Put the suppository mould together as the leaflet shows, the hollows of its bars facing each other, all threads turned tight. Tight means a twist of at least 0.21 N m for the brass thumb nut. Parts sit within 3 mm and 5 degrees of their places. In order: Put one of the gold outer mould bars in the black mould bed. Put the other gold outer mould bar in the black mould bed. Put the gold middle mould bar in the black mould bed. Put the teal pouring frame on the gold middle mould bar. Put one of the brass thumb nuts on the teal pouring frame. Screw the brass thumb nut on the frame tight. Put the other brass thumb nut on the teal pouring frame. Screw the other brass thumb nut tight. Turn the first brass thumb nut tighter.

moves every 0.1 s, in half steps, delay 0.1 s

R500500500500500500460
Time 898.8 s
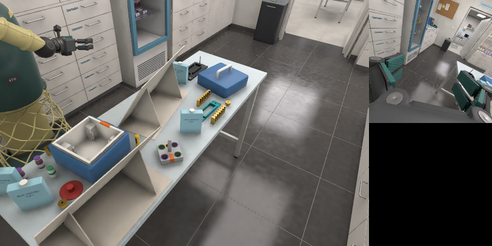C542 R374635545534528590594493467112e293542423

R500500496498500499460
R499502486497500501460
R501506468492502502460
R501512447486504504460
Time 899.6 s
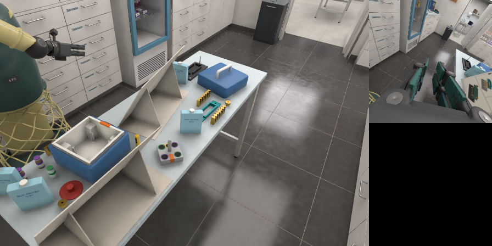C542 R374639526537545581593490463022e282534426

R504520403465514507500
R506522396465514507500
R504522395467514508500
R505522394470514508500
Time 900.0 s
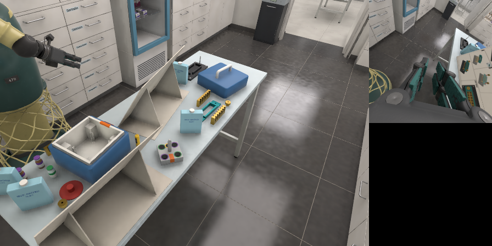C542 R375643504542565564589485457022e270521443

R504522395474512505500e493478575
R505522394478512506500e502486559
R504522395483512506500
R504522395487510506500
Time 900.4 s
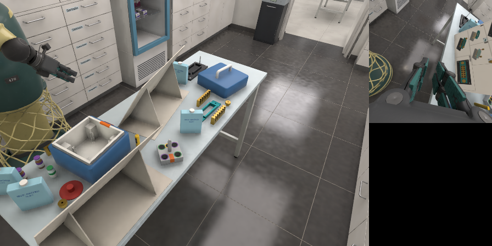C542 R376648481544576548586481452022e268517457

R504522395493508508500
R504524395499508509500
R504524395502506508500
R503526397504506509500
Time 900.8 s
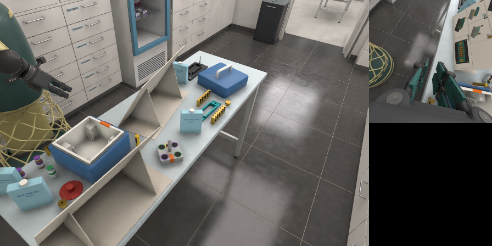C542 R377653458542580543584485448022e272518455

R504528400506506510500
R503530404506506510500
R503534416506504510500e539528462
R502534434505504508500e536528468
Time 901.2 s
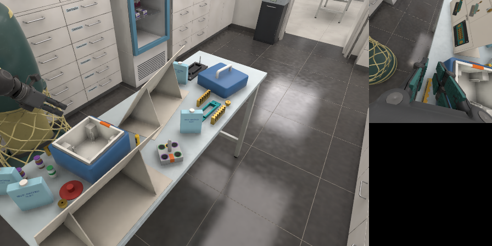C542 R377659437538581546582493444022e279524445

R501534452503504507500
R500532465503502507500
R502538478
R501546487501502503500
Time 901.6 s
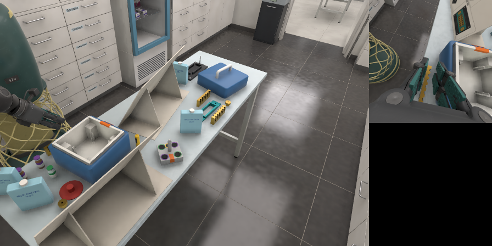C542 R377666427535581548582499442022e285530438

R500542493
R499530497
R500516500
R500508500
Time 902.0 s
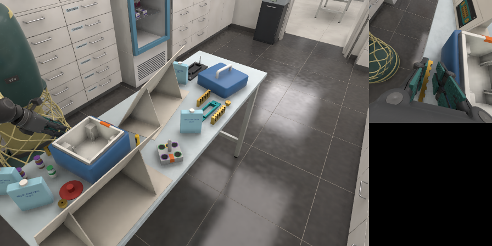C542 R377674426534581548581500442022e289534433

hold
hold
hold
R497504498
R492510493
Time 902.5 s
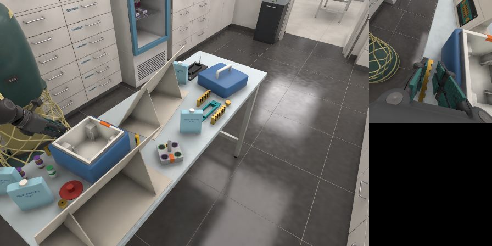C542 R377674426534581548581500442022e290535432

R492522490
R493534491
R498534496
R498528499
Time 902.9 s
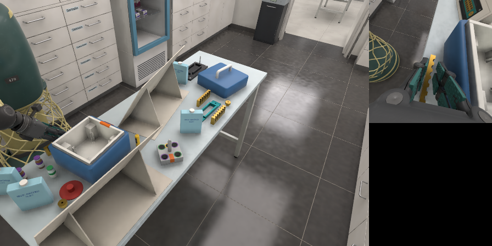C542 R376680424534581548581500442022e290537428

R500518500
R499514502
R499508502
hold
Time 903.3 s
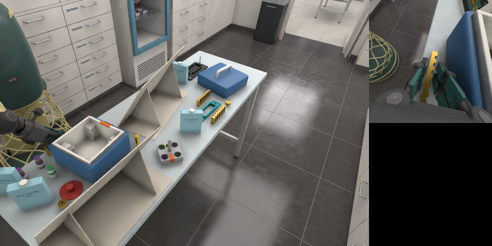C542 R376684424534581548581500442022e292540425

hold
R502500501
hold
hold
R502500501
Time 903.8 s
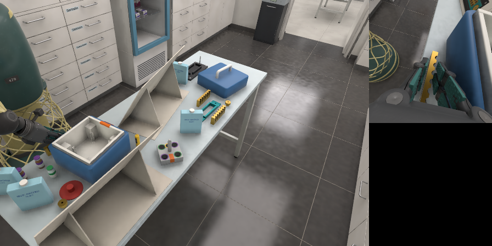C542 R376684424534581548581500442022e292540425

hold
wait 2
R500498500500498500478
hold
hold
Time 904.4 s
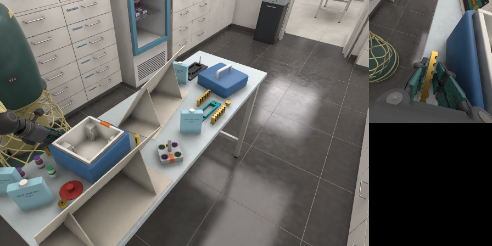C542 R376684424534581548582500442021e292540425

hold
R500496500
R500486500
R499468502
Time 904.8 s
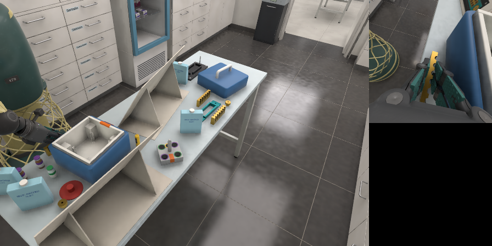C542 R376684424534581548582500442014e292540425

R501448503500502500500
R503426502500506500500e479460551
R510406506500510500500
R520396509500514500500
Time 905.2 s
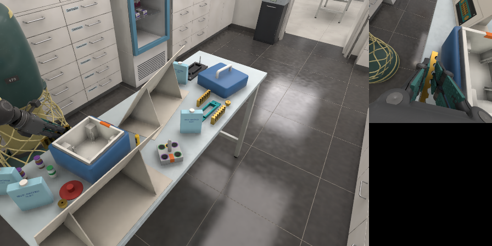C542 R377672424535581547580500440014e289534432

R529392510500516500500
R538394506500518500500
R545398506500520500500
R547400507501520498500
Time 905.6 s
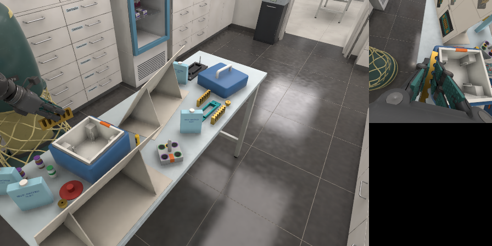C542 R384649426541581542571500430014e283525448

R550400506501520498500e498482571
R551400505500520500500e504486572
R553400506500518500500e507490567
R546410504501516498500e505494554
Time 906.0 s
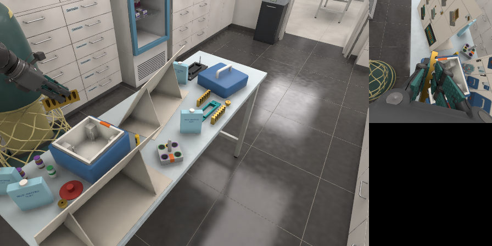C542 R395628427546581535560501420014e283520464

R539422500499512497500
R530442501498506499500
R520462502500504500500e497498501
R511478502e490498489
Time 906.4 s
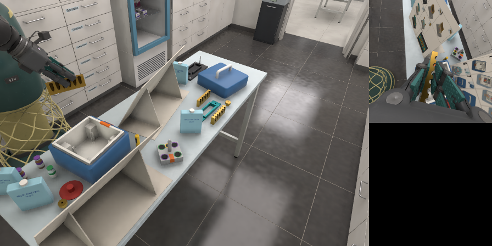C542 R403613427549581531554500416014e284520473

hold
R498494499
hold
hold
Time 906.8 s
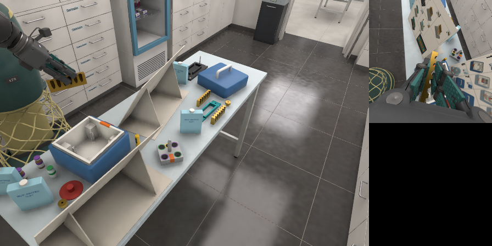C542 R404612427550581531553500415014e283520472

hold
hold
R496496500
hold
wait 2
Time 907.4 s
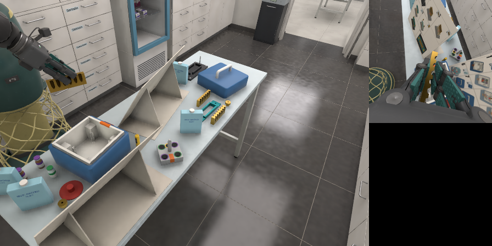C542 R403612427550581531553500415014e283519472

hold
B501500502
B505500509
B510500520
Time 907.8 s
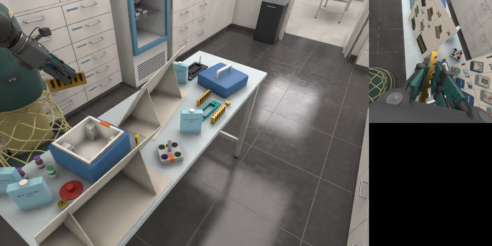C542 R404612428550581531554500416014e283519472

R504498500 B516500530
R503498502 B521501539
R502498501 B526501548
R501498503 B530502556
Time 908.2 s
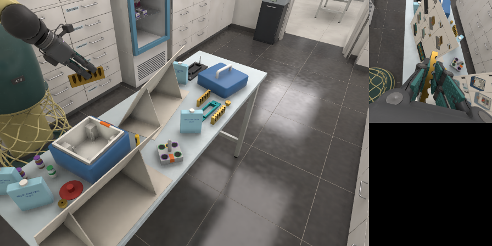C542 R421612439546581536562500422014e294519471

B534502563
B538502569
R501498503 B540503574
R501498503 B542503578
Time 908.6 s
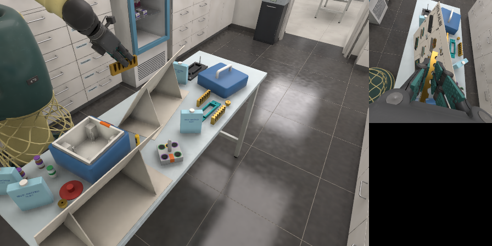C542 R450612464538581545576500435014e317519470

B543503578
B543503580
B543503579
B542503577
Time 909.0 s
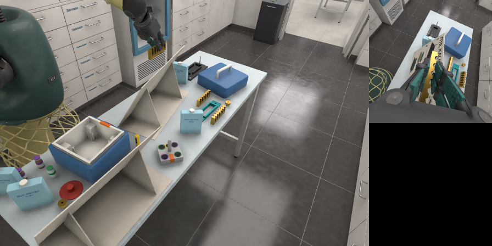C542 R477612502526581552589500455014e347519477

B539503572
B536503567
B533502561
B530502554
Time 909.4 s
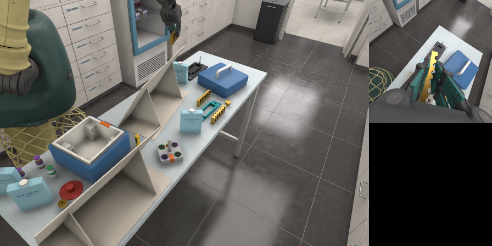C542 R493612541514581557597500476014e373520489

B525502547
R497494498 B520501536
R496492495 B515501526
B509501518
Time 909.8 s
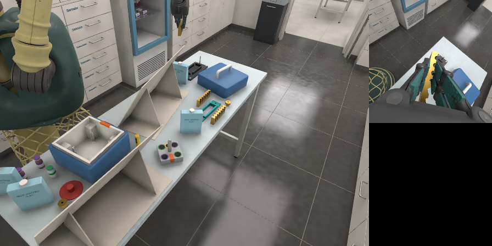C542 R499612566507581558599500488014e387519499

R499496495
hold
hold
hold
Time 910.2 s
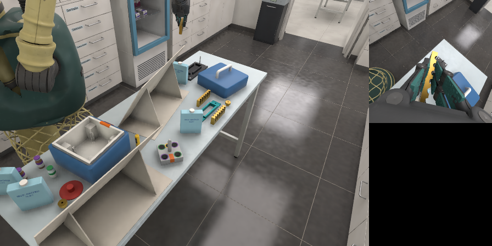C542 R500612569506581558599500490014e390519501

hold
hold
hold
hold
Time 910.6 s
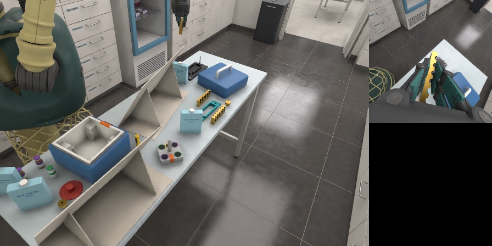C542 R500612569506581558600500490014e390519501

hold
R502504504 B500500500
R507516511500502500500
R516536521500508500500e524512510
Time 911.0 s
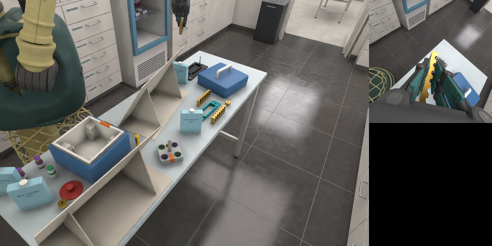C542 R500613570506581558599500490014e391520501

R521552531500512500500e540514498
R528568540500518500500e544520512
R535580544500524500500e550528522
R535586551500526500500e551532523
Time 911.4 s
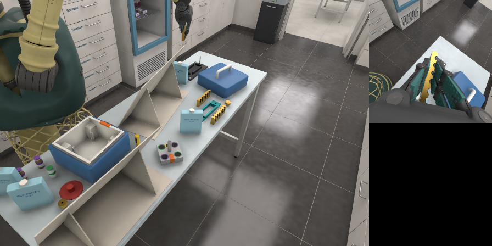C542 R506626577512581557598500479014e398523503

R534586548500528500500e547534535
R529578541501528498500e545532527
R524572535501524498500e541530522
R519560527500520500500e530528527
